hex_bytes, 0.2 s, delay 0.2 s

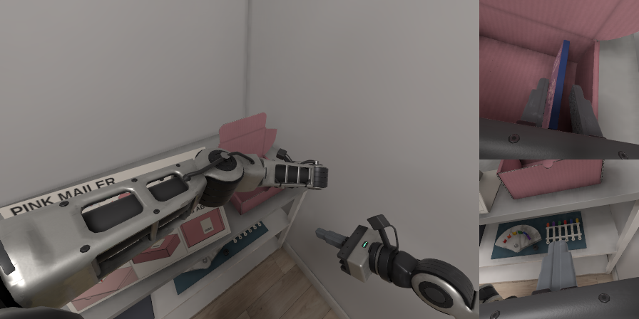R 229 453 193, -51 57 65, 79 0 62, 0. L 125 457 430, -38 64 67, 83 -8 55, 27. Base. Head 10 42. Camera 544, 0 67 74, 100 0 0

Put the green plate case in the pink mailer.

800800800800800800FFF7A47FB8897CB5C97F1C8C800800800800800
